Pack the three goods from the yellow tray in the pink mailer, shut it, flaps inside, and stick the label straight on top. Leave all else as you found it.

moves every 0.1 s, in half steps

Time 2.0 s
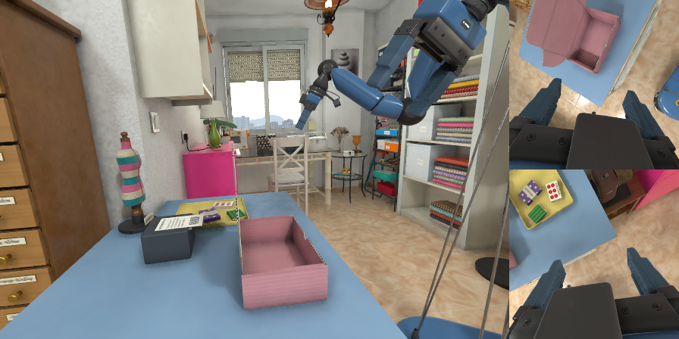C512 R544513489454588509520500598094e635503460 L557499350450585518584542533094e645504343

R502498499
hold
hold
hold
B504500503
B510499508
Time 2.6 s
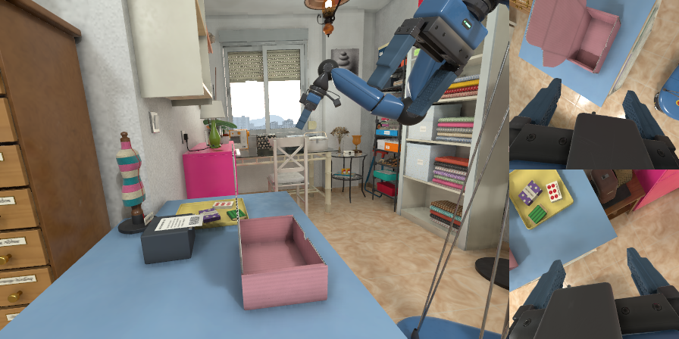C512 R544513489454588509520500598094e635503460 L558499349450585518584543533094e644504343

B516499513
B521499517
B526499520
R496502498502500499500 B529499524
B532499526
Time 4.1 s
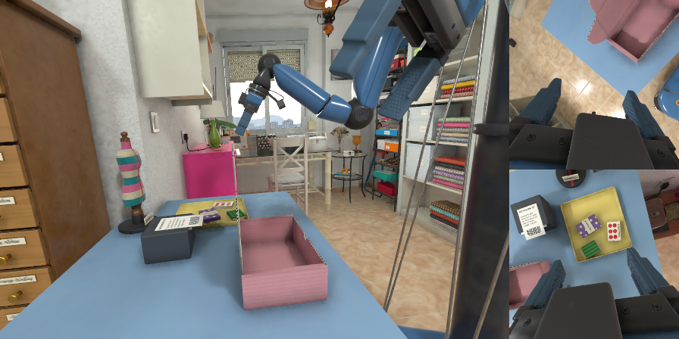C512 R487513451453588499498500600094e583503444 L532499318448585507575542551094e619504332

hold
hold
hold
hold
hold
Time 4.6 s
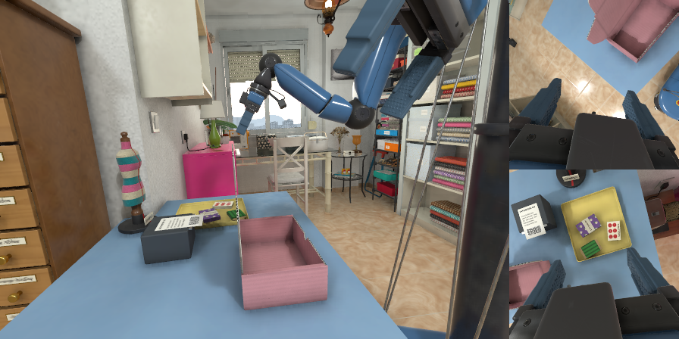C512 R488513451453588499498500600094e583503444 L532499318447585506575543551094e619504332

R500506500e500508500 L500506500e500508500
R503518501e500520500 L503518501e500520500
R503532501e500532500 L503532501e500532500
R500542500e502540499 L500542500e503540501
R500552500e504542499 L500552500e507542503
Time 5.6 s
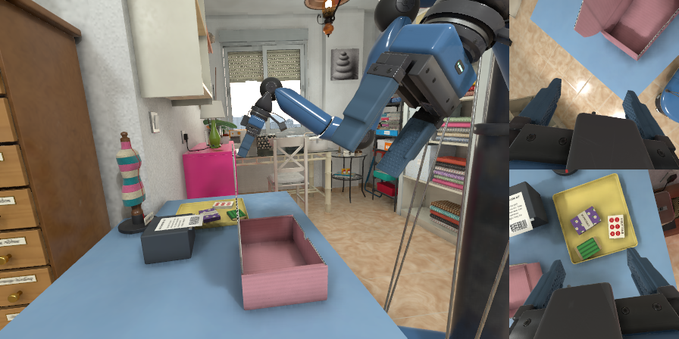C512 R488532451453588499498500600094e584520444 L532518318447585506575543551094e620522332

R500540500e500540500 L500540500e500540500
R500538500e500540500 L500538500e500540500
R500536500e500540500 L500536500e499540498
R500538500e500540500 L502538499e500540500
R500538500e500540500 L503538501e500540500
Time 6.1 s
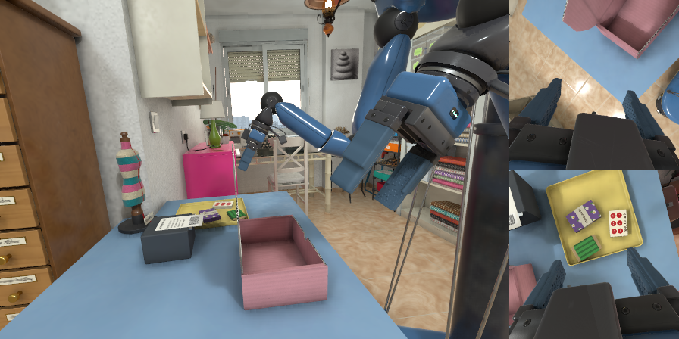C512 R487543451453588499498500600094e584532444 L532529318447585506575543551094e620533332

R502530499e496540501 L501530502e494538499
R500518500e494530502 L500518500e491528497
R500506500
hold
hold
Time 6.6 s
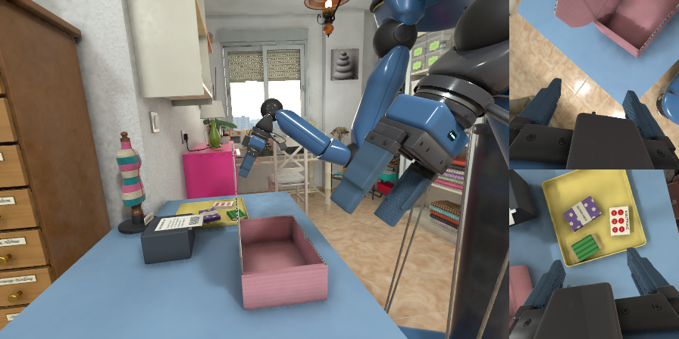C512 R487547451453588499498500600094e583537444 L532534318447585506575543551094e619539332

hold
hold
R488536486502480492500
R475570471505460482500
R473582470505454482500
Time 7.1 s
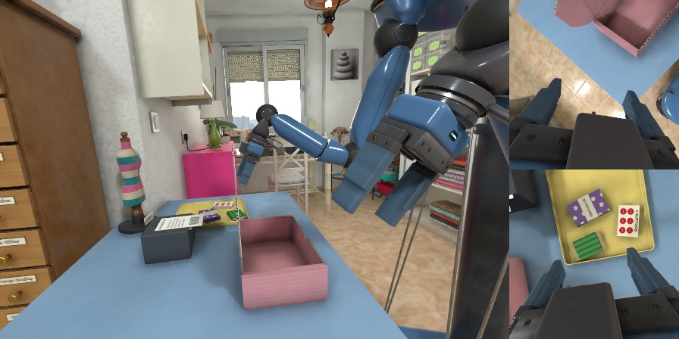C512 R485555448460591494483499598094e580537444 L533534318447585506575543551094e619539332

R478574474501456484500
R490544485499472491500
R498512497
R503500501
hold
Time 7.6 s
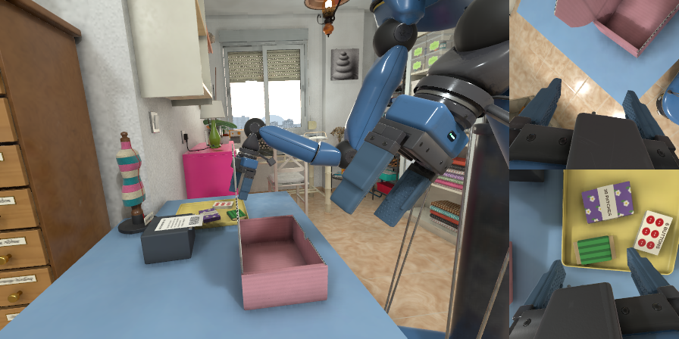C512 R482566445468594486462500592094e576535444 L532534318447585506575542551094e619539332

hold
hold
R494528499
R491554497
R489560495
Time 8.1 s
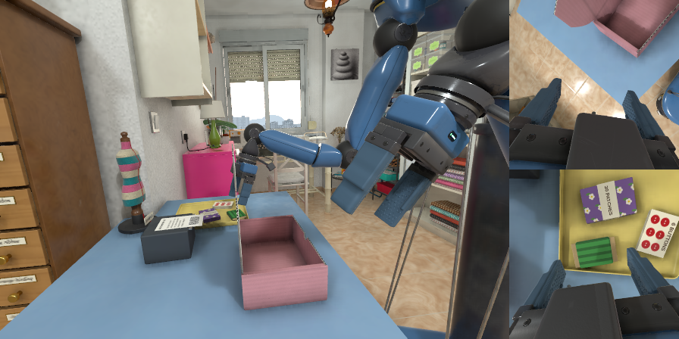C512 R481572444468594487462501593094e577535444 L532534318447585506575542551094e619539332

R492552496
R493546497
R493536497
R496518498
hold
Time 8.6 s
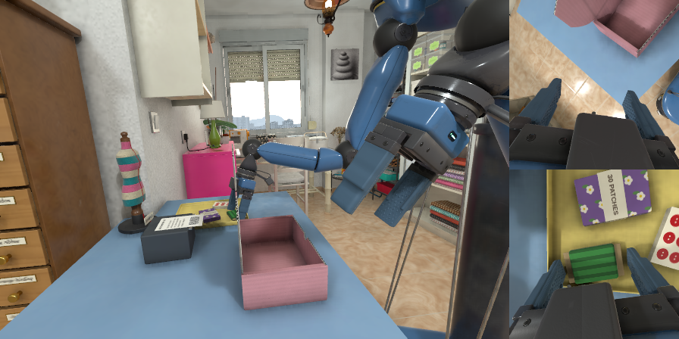C512 R479583443468594487462500593094e577536444 L532534318447585506575542551094e619539332

hold
R500500500502500499472
hold
hold
hold
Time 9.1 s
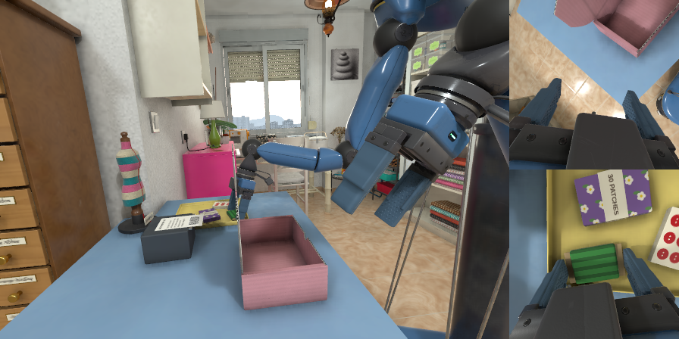C512 R479583443469594487462500593082e577535444 L532534318447585506575543551094e619539332

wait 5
R500500500500500500495
hold
hold
hold
hold
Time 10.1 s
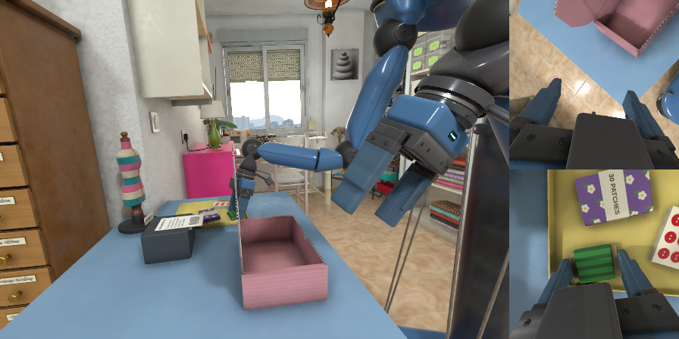C512 R479583443469594487462500593069e577535444 L532534318447585506575543551094e619539332

R503474501
R507444495499496503500
R520428469499484506500
R538426438498470508500
R555440417500462510500
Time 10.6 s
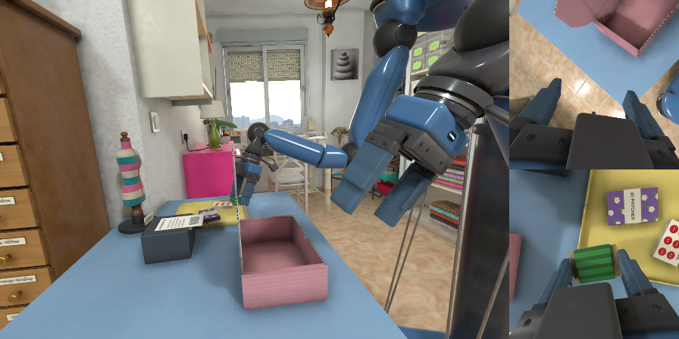C512 R485567434466592482448498586069e580537442 L532534318447585506575542551094e619539332

R567460403500460507500
R571470398502460506500
R572474396502458506500
R568476393502456503500
R564476391503454501500
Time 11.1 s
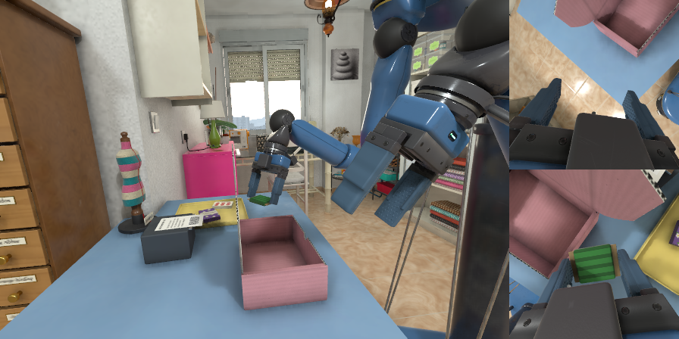C512 R504558406470591471419492559069e592539438 L532534318447585506575543551094e619539332

R552476385504454499500
R541482380505454497500
R526488375504452495500
R514496374504450492500
R502512375503448491500
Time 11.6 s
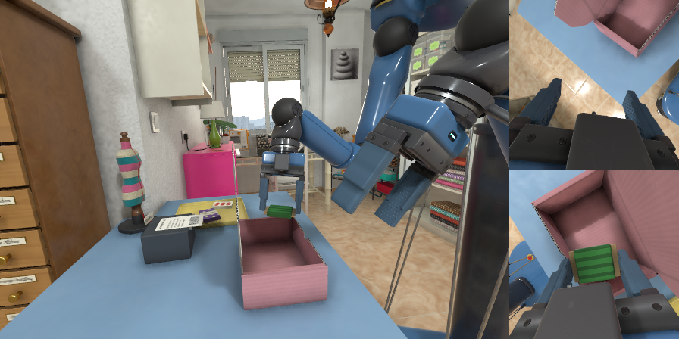C512 R512555373489594466402494517069e583537428 L532534318447585506575543551094e619539332

R493530384503450491500
R490558417502460492500
R490582454498472494500
R490590482498486497500
R491586497
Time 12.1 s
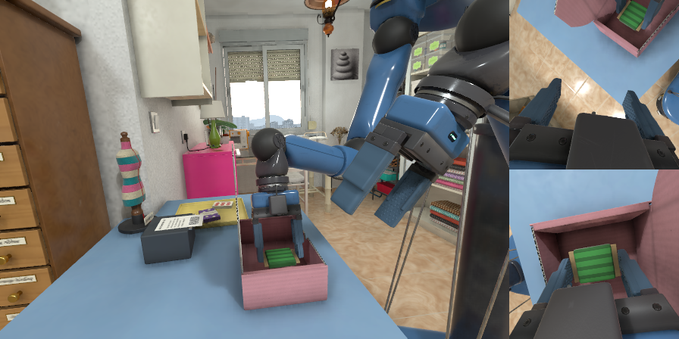C512 R509574357504594466401500489069e573532419 L532534318447585506575542551094e619539332

R494566502
R498544501500500500525
R500524500
hold
R500502500
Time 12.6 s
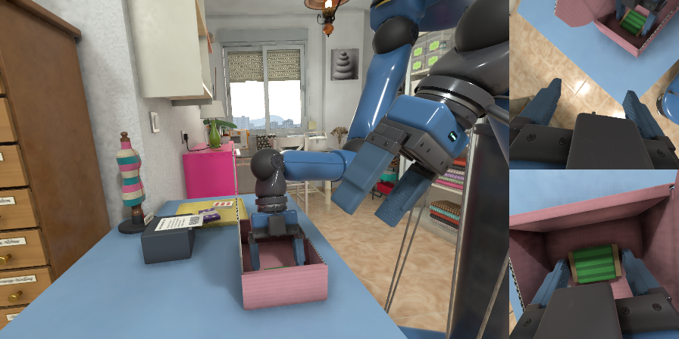C512 R509583357504594466401501489080e574532420 L532534318447585506575542551094e619539332

hold
hold
hold
hold
R503470501
R506440501
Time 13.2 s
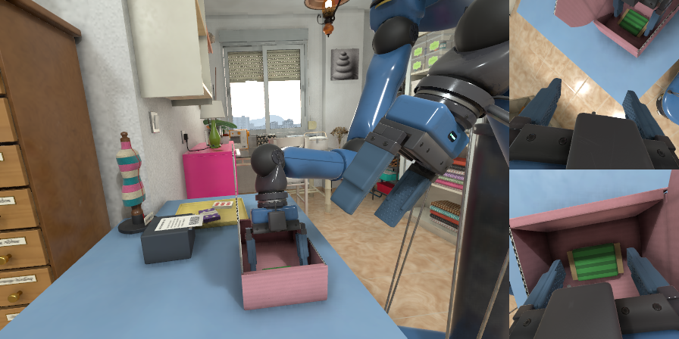C512 R509578357504594466401500489094e574532420 L532534318447585506575542551094e619539332

R508418502500502500500
R512410507501508502484
R510416532502530506500
R507434563504556509500
R500458589504570509500
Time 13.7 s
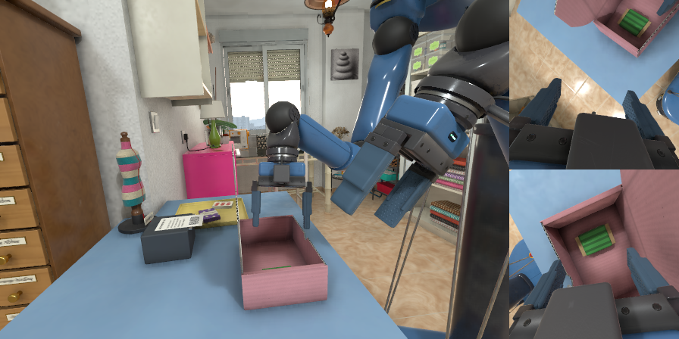C512 R511559364492594468401496513094e578534423 L532534318447585507575542551094e619539332

R494478605500574507500
R487490616497576507500
R478494617495576506500
R471496617491576504500
R466498617488576501500
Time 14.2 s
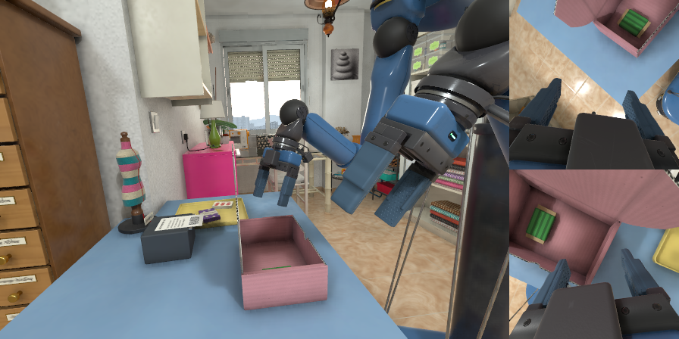C512 R506555398466592480439494579078e591539434 L532534318447585507575542551094e619539332

R460498615487576499500
R453498612488576496500
R446498609488576496500
R438498605487576495500
R429500599489576491500
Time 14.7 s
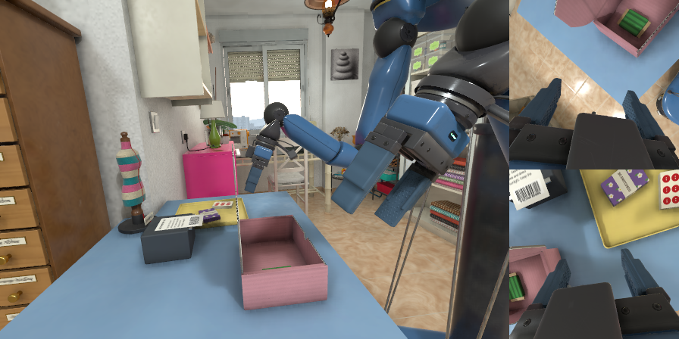C512 R491554428461592495507508599078e586538438 L532534318447585507575543551094e619539332

R424500591490576490500
R416502579493576490500
R409508565495574489500
R406516540497572488500
R410522518501570487500
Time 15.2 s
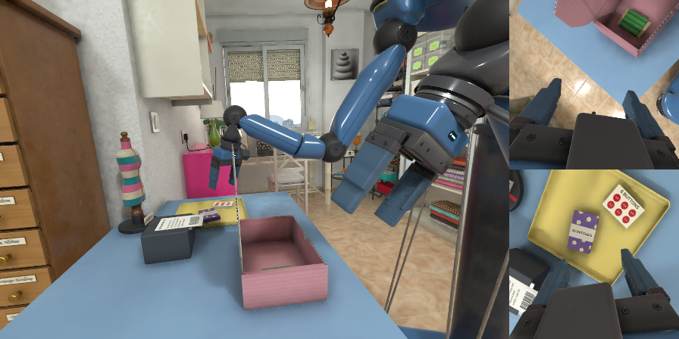C512 R467557444476596513570508570078e560528439 L532534318447585506575543551094e619539332

R429534502504562488500
R448548494507556488500
R468542493507542493500
R487518495503520498500
hold
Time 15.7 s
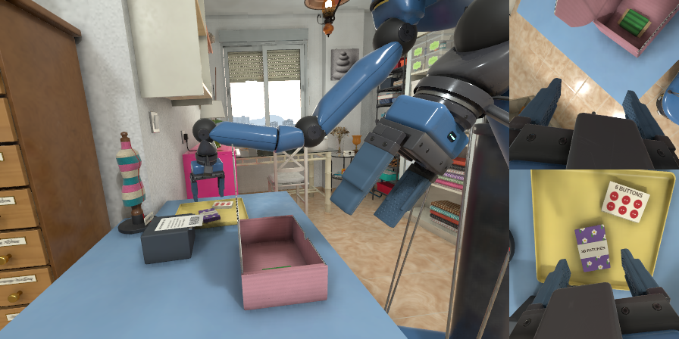C512 R457566443490597524592499540078e543514436 L532534318447585506575542551094e619539332

R500498500
hold
R498516501
R495544503
R495558506
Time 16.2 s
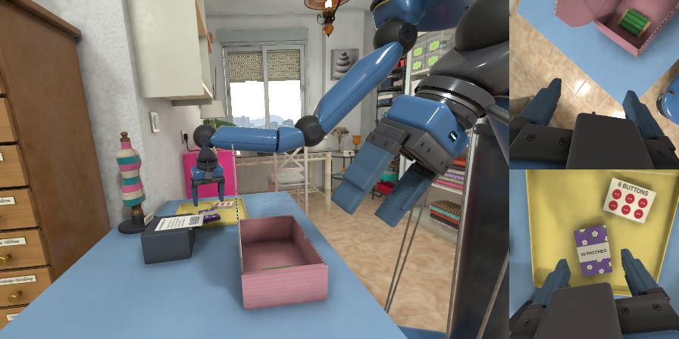C512 R457572444490597524592500540078e542514436 L532534318447585506575542551094e619539332

R496556508
R496548508
R496540505
R499526503
R501512502
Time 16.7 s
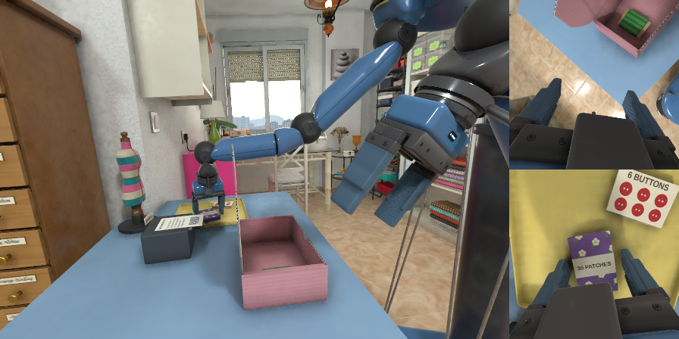C512 R456583446490597524592500540078e540511437 L532534318447585506575543551094e619539332

hold
hold
R500500500500500500462
hold
R499498498
hold
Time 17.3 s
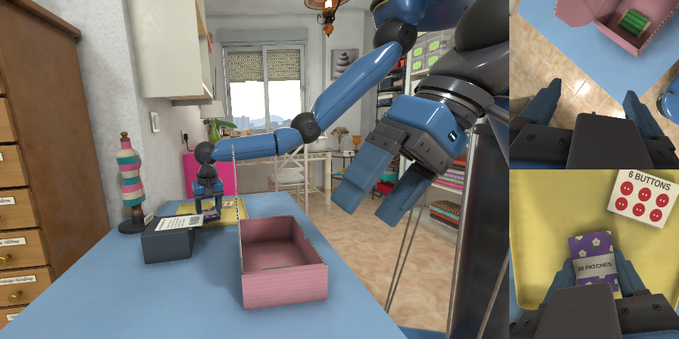C512 R456583445490597524592500540055e540511437 L532534318447585506575542551094e619539332

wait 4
R501500502
hold
hold
R502500499
hold
R502486499
